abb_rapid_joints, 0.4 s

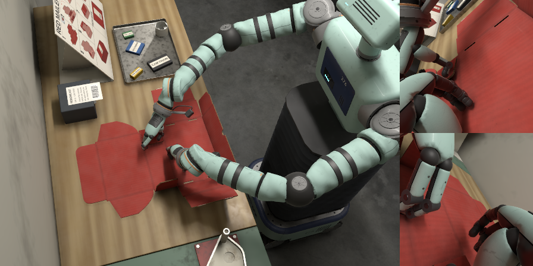R joints 72 30 -54 60 76 -44 12, 690 -46 21, 19 14 -97, 75 61 24, 30, tips 19 9 91, 13 67 91, 5 37 62. L joints 81 34 -71 61 117 -58 -20, 617 38 14, 0 0 -100, -36 93 0, 44, tips 13 -9 104, 18 -64 104, 4 -68 104. Torso joints 213. Base. Camera 798 652 1216, -20 -50 -85, -96 28 6
T_ROB_R: MoveAbsJ [71.9,30.1,-54.3,60.2,76.2,-44.1,12.0], vmax, fine, tool0;
T_ROB_R: g_MoveTo 30.3;
T_ROB_R: Set_thumb [18.6,9.1,90.8];
T_ROB_R: Set_index [13.1,67.3,91.4];
T_ROB_R: Set_middle [5.3,36.8,62.4];
T_ROB_L: MoveAbsJ [81.4,34.1,-70.9,61.0,117.0,-57.9,-19.6], vmax, fine, tool0;
T_ROB_L: g_MoveTo 43.8;
T_ROB_L: Set_thumb [12.6,-9.4,103.8];
T_ROB_L: Set_index [17.5,-63.7,104.4];
T_ROB_L: Set_middle [4.0,-67.9,104.4];
Set_torso [212.7];
Set_base [0.0,0.0,0.0];

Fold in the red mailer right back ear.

T_ROB_R: MoveAbsJ [72.5,36.4,-51.3,63.9,90.3,-50.8,-3.3], vmax, fine, tool0;
T_ROB_R: g_MoveTo 29.3;
T_ROB_R: Set_thumb [11.3,10.0,89.9];
T_ROB_R: Set_index [13.0,67.8,92.0];
T_ROB_R: Set_middle [5.3,36.9,62.4];
T_ROB_L: MoveAbsJ [82.3,40.5,-74.8,74.4,113.2,-53.3,-11.8], vmax, fine, tool0;
T_ROB_L: g_MoveTo 47.2;
T_ROB_L: Set_thumb [12.4,-9.6,104.4];
T_ROB_L: Set_index [18.1,-68.7,105.0];
T_ROB_L: Set_middle [3.6,-69.7,105.8];
Set_base [-0.1,-0.1,0.0];
